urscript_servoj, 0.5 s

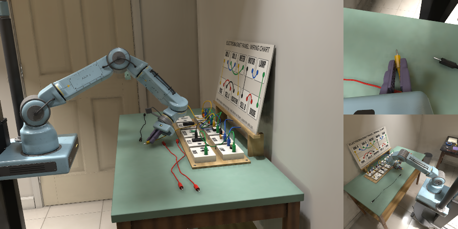R joints -15 60 -23 82 -39 104 -64, 526 -55 830, -70 -38 -61, -48 88 1, 11. Torso joints 474. Base. Camera 468 -1476 1304, 11 96 -25, 99 -12 -6
servoj([-0.2623, 1.0458, -0.3994, 1.4394, -0.6868, 1.8146, -1.1131])
rq_move(218)
set_torso([0.474])
set_base([0.000, 0.000, 0.0000])

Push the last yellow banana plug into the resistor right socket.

servoj([-0.1928, 0.8851, -0.3521, 1.4370, -0.5161, 1.6019, -1.0585])
rq_move(255)
set_base([0.000, 0.000, -0.0003])
